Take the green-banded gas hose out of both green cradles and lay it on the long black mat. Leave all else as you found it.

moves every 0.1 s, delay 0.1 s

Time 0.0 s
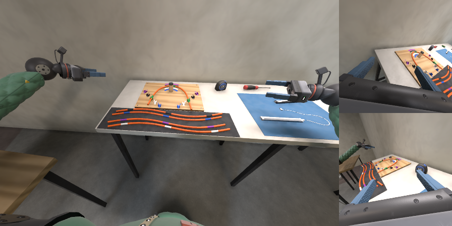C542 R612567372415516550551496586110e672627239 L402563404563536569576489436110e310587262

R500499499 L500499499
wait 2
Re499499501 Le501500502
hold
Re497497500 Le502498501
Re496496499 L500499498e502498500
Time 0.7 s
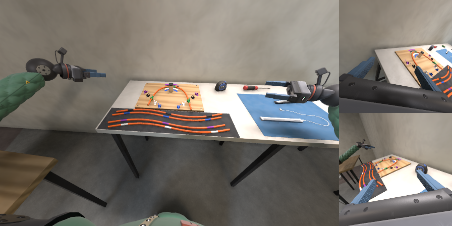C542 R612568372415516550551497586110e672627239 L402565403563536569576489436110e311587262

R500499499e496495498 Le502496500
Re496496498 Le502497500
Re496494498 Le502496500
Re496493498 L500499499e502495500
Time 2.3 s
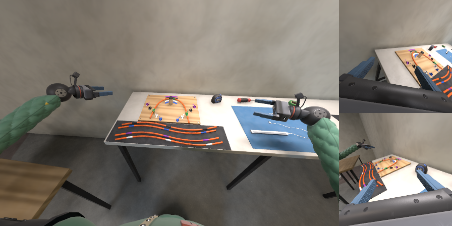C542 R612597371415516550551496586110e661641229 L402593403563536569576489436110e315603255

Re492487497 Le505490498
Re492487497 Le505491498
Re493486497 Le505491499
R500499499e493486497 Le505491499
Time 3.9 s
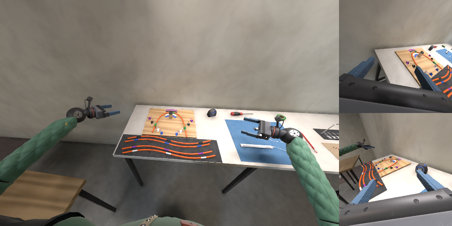C542 R612634371415516550551496586110e648654221 L402630403563536569576489436110e323621248

Re494486501 Le507493500
Re495489501 Le506494501
Re495491501 Le505495501
Re496491502 L500497499e505495501
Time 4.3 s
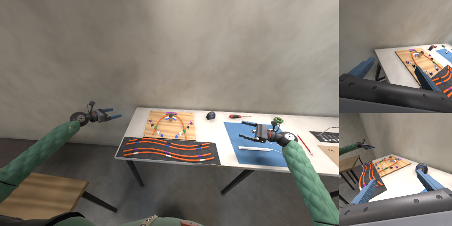C542 R612641371415516550551496586110e646656220 L402637403563536569576489436110e325625247

Re496491502 Le505496501
Re497492502 Le505497502
R501498499
Re498495502 Le503498502
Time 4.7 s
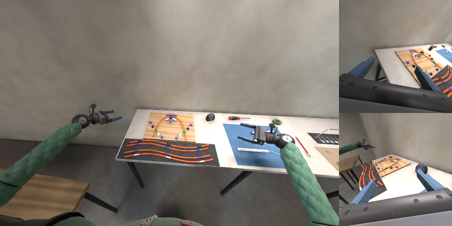C542 R612645371415516550551496586110e645657220 L402641403563536569576489436110e327627246

R500498499
hold
Re499498503 Le502500503
hold
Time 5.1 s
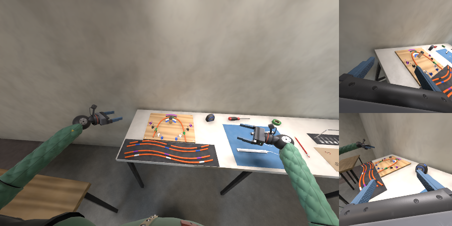C542 R612646371415516550551496586110e644657220 L402643403563536569576489436110e327628246

hold
hold
hold
R490502500501503497500 L510500500
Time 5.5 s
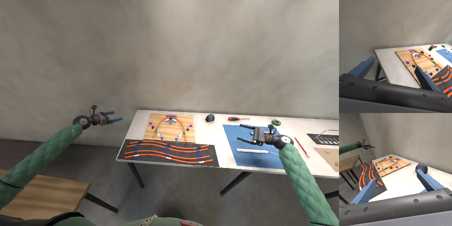C542 R612647371415516550551496586110e644657220 L402643403563536569576489436110e327628246

R478507502501507494500 L520503501499499500500
R464512506501511491500 L532507502497498501500
R455512510502514490494 L539508503496498502494e512513521
R450510513503516490500e482513496 L542508504496498503500
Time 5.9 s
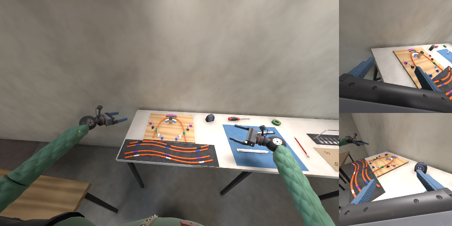C542 R599652374426524562561488578110e641660216 L414646405561539569577488438110e330631251

R450506516504516491477e476517502 L541509503495498503477
R448501519504517493500e466524511 L539508503494498504500
R449497521503516495483e451532518 L537508503493498505483
R451496523501515496500e434538524 L534508503493498507500
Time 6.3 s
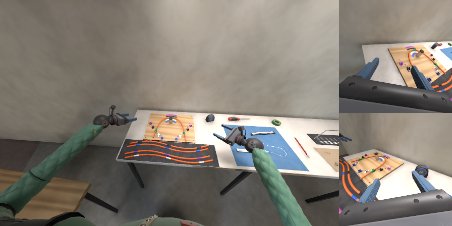C542 R577653382445528579576478561070e627669218 L430650407557548567580487441070e339640260

R453495525499514497483 L533509503492499507483
R452497526496514498500 L533510502492498508500
R453500526493513499486 L534511502492498508486
R453504525489512500500 L536512502491497509500
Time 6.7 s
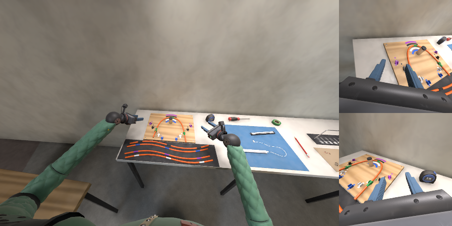C542 R559653391460532586585477548043e602680226 L443655408550560563582489444043e347646268

R457509523486510500490e426510541 L535513502491497509490
R461513520483508500500e441503542 L535514502493497509500
R466515516482506499497e441499541 L532514501494497508497
R471516513481504499500e430495538 L530513500494497508500
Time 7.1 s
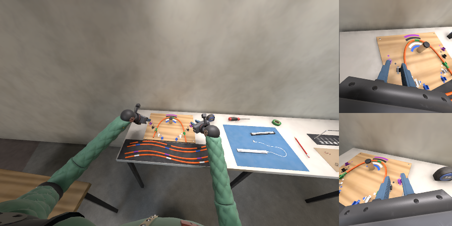C542 R540658401472553580591487540026e564686245 L459662409538573556586494449026e363654282

R472517510480503499500e435492538 L528513500495498507500
R477519507480502498500e461490536 L525511501496498506500
R479520505480501498500e489491536 L525512500496498505500
R485516503483500498500e502492532 L521509500497498504500
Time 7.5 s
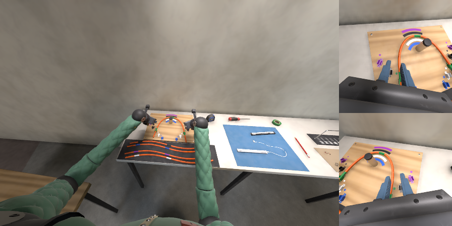C542 R530667405476574563592496539026e547683258 L470668410530580552588498452026e375657289

R491512501487500499500e501494524 L515506499498498504500
R495505500493500500500 L509502499
hold
hold
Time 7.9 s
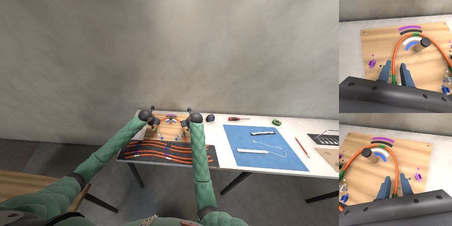C542 R526670406477581553592500539026e546681263 L473670410526582551589500454026e378658291

hold
R501499499
hold
L501498499
R502498499 L502497498
hold
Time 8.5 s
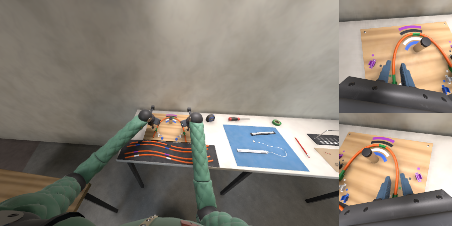C542 R526670406477581553592500540026e546681263 L474670410526582551589500454026e378659292

hold
hold
R500506500 L501506501
R499513501 L501513502
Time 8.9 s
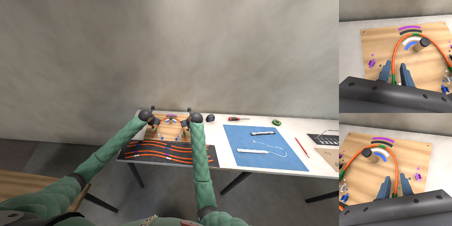C542 R526671406477581553592500540026e546681263 L474671410526582551589500454026e378659292

R498520502500499499500 L502520503500499500500
R498521503 L502520503
R499516502e503500501 L502516502
R500510500 L501510501
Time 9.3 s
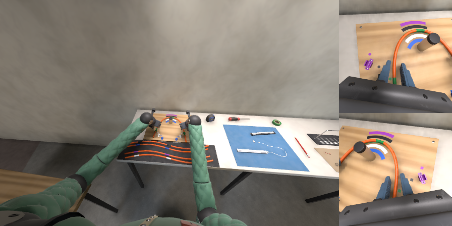C542 R525680407477582553591499540026e546682261 L474680412526582551589500455026e380660290

hold
hold
hold
R500499499500500500474 L501499499500500500474
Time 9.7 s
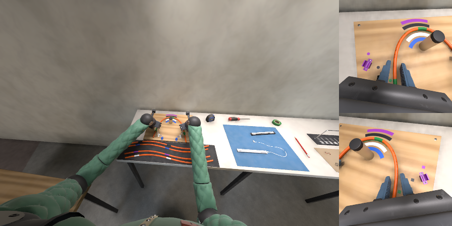C542 R525681407477582553592499540026e547682261 L474681412526582551589500455026e380661290

hold
hold
hold
L500498499
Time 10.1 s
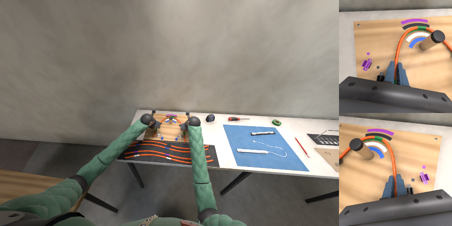C542 R525681407477582553592499540008e546682261 L474681412526582551589500455008e380661290

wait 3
R501494500 L501494499
R502489500 L501489499501501500500
R503481499501498500500 L499481500502503500500
R504475498503497500500e496498508 L497475501503505500500
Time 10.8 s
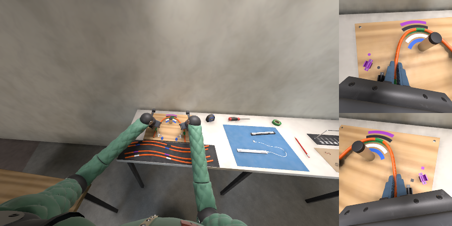C542 R526677407477581553591499541008e546682262 L474677412527581552588500453008e379660290

R506470498505496500500e498498507 L496469502505509500500
R508469498507494500500e504499506 L495468502507512501500
R510469497509492499500e503499503 L492469503508514501500
R511472494509491499500e505500500 L491471501509516501500
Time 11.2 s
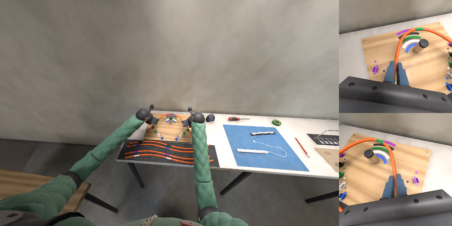C542 R529665407473576559587494548008e546682263 L471665413534577554580506440008e371653293

R510477491509491499500e513502497 L490476498509517500500
R510480487509491499500e521504494 L490480494509518501500
R509485483508490499500e523504489 L489485490508518501500
R509489479507489499500 L488488486507518502500
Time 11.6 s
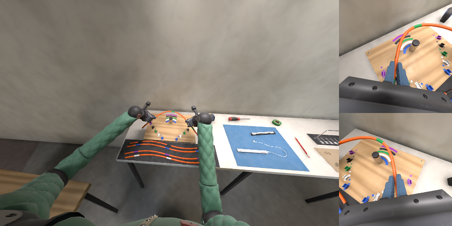C542 R533657402466569564580486558008e554683258 L467657411547571553562516423008e358644291

R507494474506487499500 L489494480506517502500
R505497469505486498500 L489498474505517502500
R503502462503484497500 L488502466503517502500
R501505457502482497500e545502475 L488504460502517502500
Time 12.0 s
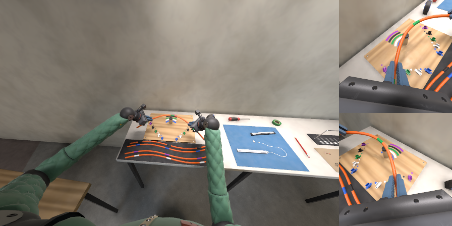C542 R535656389456566560566479572008e565685248 L462656401557569545541524412008e345635285

R499508456501481497500e550500475 L490507458501515502500
R499510455500481497500e543498476 L490510457500514502500
R498512456498481497500e534497479 L491512458498511502500
R497514457497481497500e531496483 L491513459497508502500
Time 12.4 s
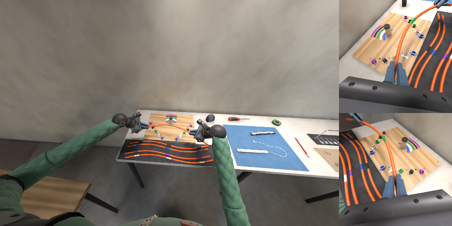C542 R534660371444568547543475587008e583685237 L457660384563570534522525406008e334626276

R497515461495481497500 L493515462496505501500
R497517463494481497500 L494516465495502501500
R497518466494481497500 L495517468494501501500
R497518470494482497500 L496517472494500501500
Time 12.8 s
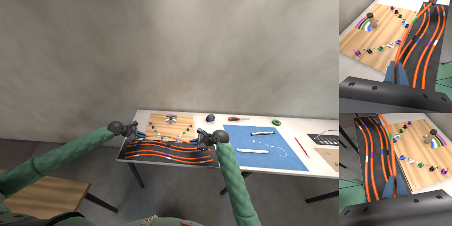C542 R532667356438574526517480596008e595683232 L454667369563573526518519403008e328622269

R499519476493482497500 L496518477493500501500
R500520481492483498500 L497520483493500501500
R500520489492487499500 L499519490493500501500
R501519494492490499500 L500519494493500501500
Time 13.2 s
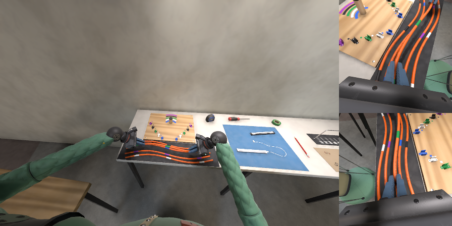C542 R531676348436577504494490599008e602680234 L453676362563576519518510402008e327622266

R501517496493493499500 L499516497493500501500
R501514497494496500500 L500513498494500500500
R501509499496499500500 L500509498496500500500
R501505499497500500500 L500505499498500501500
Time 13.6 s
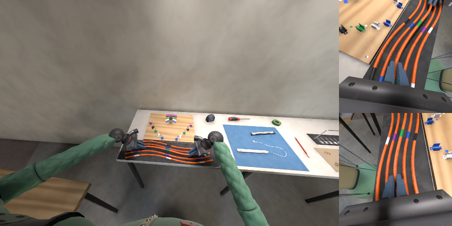C542 R531682347437577493488499599008e602680237 L453683361563577512517501402008e329624267

R501502499 L500501499499500501500
hold
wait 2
R502499499500500500511 L500498500500500500511
hold
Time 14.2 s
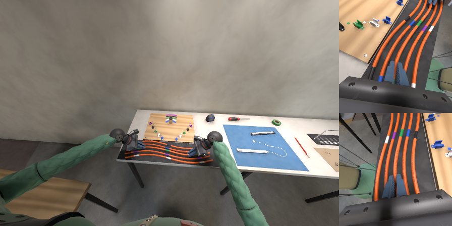C542 R531683347437577492488500599008e602680237 L453683361562578511517500401008e330625268

hold
hold
L501499498
hold
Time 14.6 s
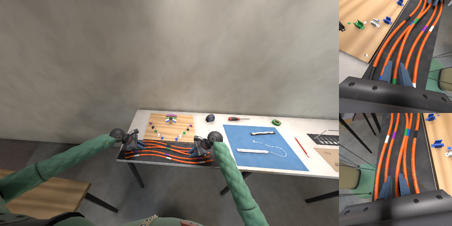C542 R532683347437577492488500599019e602680237 L453683361562577511517500401019e330625268

R503498500e507497505 L498498498
R509497500e523491507 L492497498
R518496501e530488507 L484496497
R525495502 L477494495
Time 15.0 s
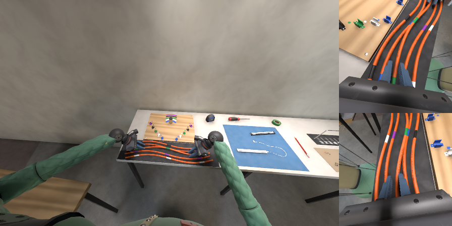C542 R534683347437577492488500599019e610677238 L450683361562578511517500402019e327622266

R528493502 L474492494
R530491502 L471490494
R532485503e521490506 L469485494
R535476504e539479511 L467477493
